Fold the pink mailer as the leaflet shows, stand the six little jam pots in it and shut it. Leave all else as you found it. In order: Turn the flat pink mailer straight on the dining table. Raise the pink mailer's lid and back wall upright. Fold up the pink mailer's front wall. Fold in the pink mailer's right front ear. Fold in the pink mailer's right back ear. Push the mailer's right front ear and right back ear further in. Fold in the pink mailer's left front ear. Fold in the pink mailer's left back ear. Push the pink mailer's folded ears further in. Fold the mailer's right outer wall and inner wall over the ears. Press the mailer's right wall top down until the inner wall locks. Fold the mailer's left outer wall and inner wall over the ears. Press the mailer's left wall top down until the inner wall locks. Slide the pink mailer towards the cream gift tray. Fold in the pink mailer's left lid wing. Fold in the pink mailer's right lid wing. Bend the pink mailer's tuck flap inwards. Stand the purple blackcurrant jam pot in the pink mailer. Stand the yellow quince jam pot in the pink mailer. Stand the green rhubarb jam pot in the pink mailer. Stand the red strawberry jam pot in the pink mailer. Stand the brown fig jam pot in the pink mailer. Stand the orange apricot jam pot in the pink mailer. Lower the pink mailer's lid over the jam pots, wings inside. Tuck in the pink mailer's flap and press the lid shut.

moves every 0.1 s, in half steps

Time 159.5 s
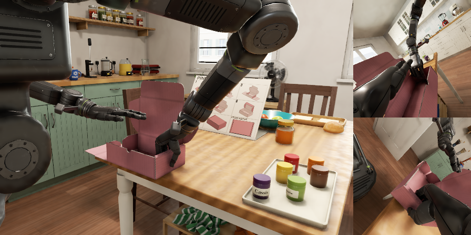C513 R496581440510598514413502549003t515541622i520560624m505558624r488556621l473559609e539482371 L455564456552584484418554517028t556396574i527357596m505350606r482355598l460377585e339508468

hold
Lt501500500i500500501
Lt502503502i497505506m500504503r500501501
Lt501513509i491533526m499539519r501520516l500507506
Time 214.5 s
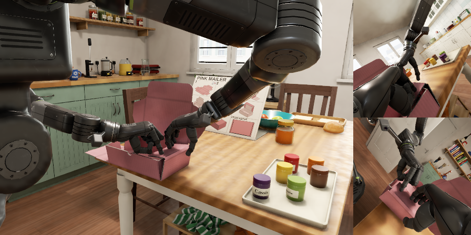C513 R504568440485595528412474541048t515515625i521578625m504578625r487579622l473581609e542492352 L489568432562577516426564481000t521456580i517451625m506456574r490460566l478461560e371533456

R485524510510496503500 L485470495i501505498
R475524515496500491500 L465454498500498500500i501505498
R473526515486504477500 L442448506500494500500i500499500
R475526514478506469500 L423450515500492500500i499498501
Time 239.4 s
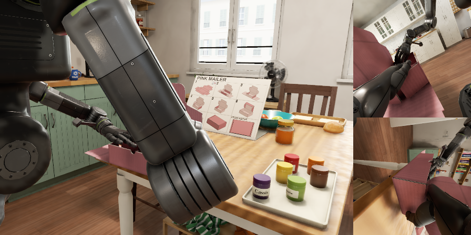C513 R504580447544563565415506552016t515531624i521561625m504562625r487563622l473566609e506538329 L451588467529587460424546546028t551395574i526359600m504346601r483355598l460377586e364518470

R502508501i500498500 Ll500500499
R502508501502500499500 Li500501500
R500508500i500499500
Ll499498497
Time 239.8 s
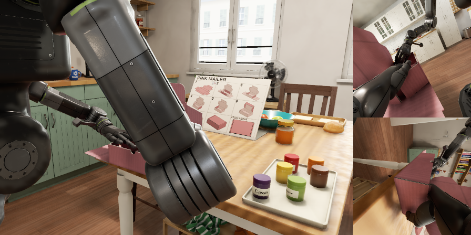C513 R504580447544562565415506552016t515531624i521561625m504562625r487563622l473566609e506538328 L451588467529587460424546546026t551395574i526362604m504346601r483355598l461379588e364518470

R502508499i500500501 Li501495494
R502506499i500501500 Ll499498496
Ll499498496
Li500496495l499498495
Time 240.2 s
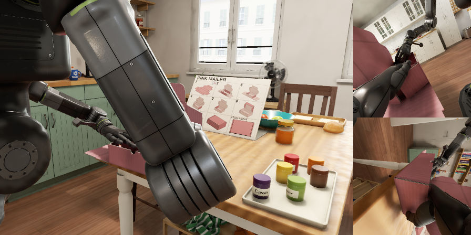C513 R504581447544562565415506552017t515531624i521563625m504562625r487563622l473566609e506538329 L451588467529587460424546546027t551395574i527360601m504346601r483355598l460378587e364518470

R502506499502500499500 Ll499497494
Ll499497494
Ll499496493
hold
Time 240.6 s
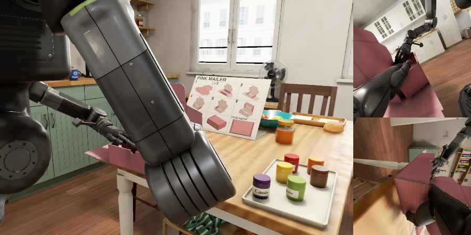C513 R504581447544562565415506552017t515531624i521563625m504562625r487563622l473566609e505538328 L451588467529587460424546546027t551395574i526359601m504346601r483355598l459374578e364518470

R502506499501500498500i500498500 Ll500500499
R502506499501502496500 Ll501501501
R503506497501502496500 Ll501501502
R503506497501502496500i500498499 Ll501501503
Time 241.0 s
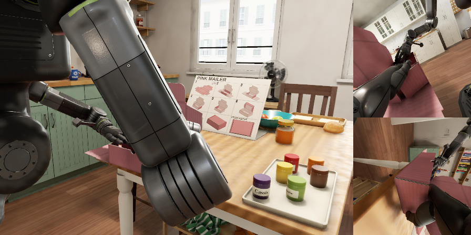C513 R505581447545562564416507553017t515531624i521563626m504562625r487563622l473566609e504539328 L451588467529587459424546546027t551395574i526359601m504346601r483355598l460374579e364519470

Ll501502505
R502506499 Ll501503505
hold
Ll500502503
hold
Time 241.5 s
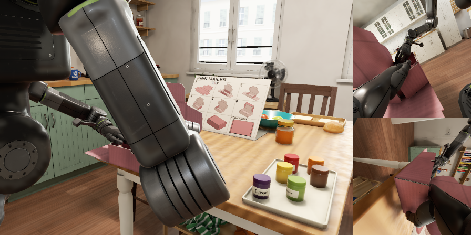C513 R505581447546562564416507554017t515531624i521563625m504562625r487563622l473566609e504539328 L451588467529587460424546546027t551395574i526359600m504346601r483355598l461377584e364518470

Ll499500501
R502506499501502498500 Ll499501501
hold
R503504497
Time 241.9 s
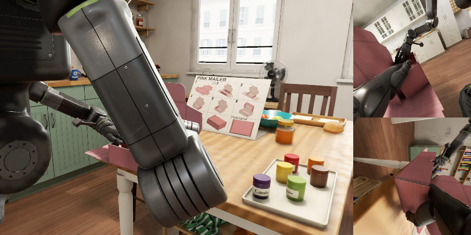C513 R505581447547562563417508555017t515531624i521563625m504562625r487563622l473566609e503539328 L451588467529587460424546546027t551395574i526359600m504346601r483355598l460378586e364518470

R503504497501500496500
hold
hold
Ll501500500
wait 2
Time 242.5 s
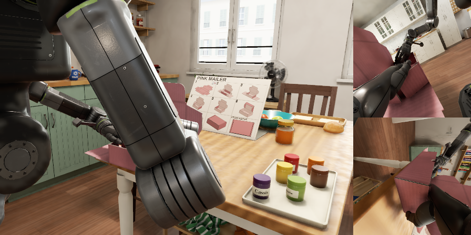C513 R505581447548562562417509555017t515531624i521563625m504562625r487563622l473566609e502540328 L451588467529587460424546546027t551395574i526359600m504346601r483355598l461378586e364518470

R502504499501502498500
Ri500497500
hold
R502504499
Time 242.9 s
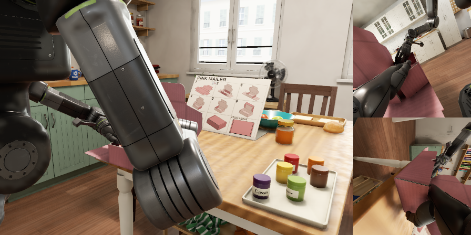C513 R505581446549562562418509556017t515531624i521562626m504562625r487563622l473566609e502540328 L451588467529587460424546546027t551395574i526359600m504346601r483355598l461378586e364518470

Lt500499500l499500500
hold
hold
Ri500498499
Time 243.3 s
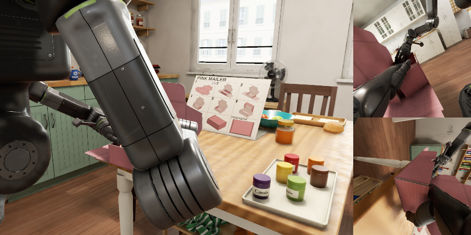C513 R505581446549562562418509556017t515531624i521562626m504562625r487563622l473566609e502540328 L451588467529587460424546546027t552394574i526359600m504346601r483355598l460378585e364518470

Lt498500500i500501500l500499500
hold
Lt500501500i501497496
R502504499501502498500i500499499 Li501495494l500502502
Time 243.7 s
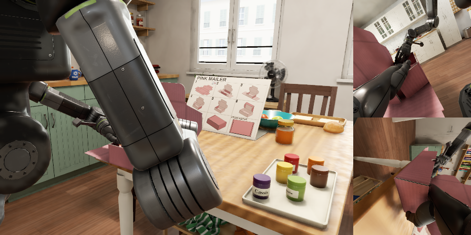C513 R505581446549562561418509556017t515531624i521562625m504562625r487563622l473566609e502540328 L451588467529587460424546546026t551395574i526361602m504346601r483355598l460377585e364518470

R503504497501502496500 Ll501502503
Lt501500501i500496495l500501501
Ri500498500
Lt498500501l500498498
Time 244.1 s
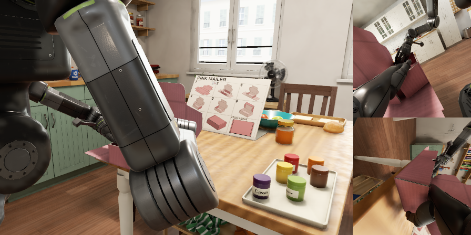C513 R505581446550562561418510557018t515531624i521563625m504563625r487563622l473566609e500541328 L451588467529587460424546546027t553395574i526359601m504346601r483355598l460378587e364518470

Lt500501500l500499499
Lt501501500
Lt500500501l500502501
Ri499497499 Lt499500501l500502502
